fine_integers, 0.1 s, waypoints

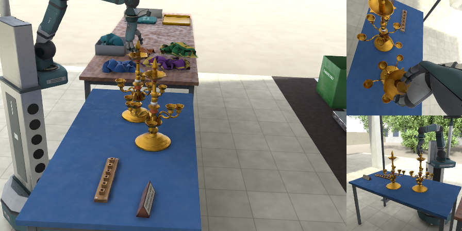R 382 -406 404, 59 10 -80, -79 -13 -60, 38, tips 15 20 124, 21 73 125, 4 73 125. Base. Camera -851 -1948 931, 63 65 -42, 73 -68 4
38199,-40644,40410,-19815,16707,-5543,3771,1488,2038,12423,2116,7310,12517,390,7307,12521,0,0,0

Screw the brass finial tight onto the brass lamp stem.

38227,-40596,40431,-22746,11263,-3778,3794,1469,2071,12448,2054,7375,12547,371,7279,12539,-2,0,1
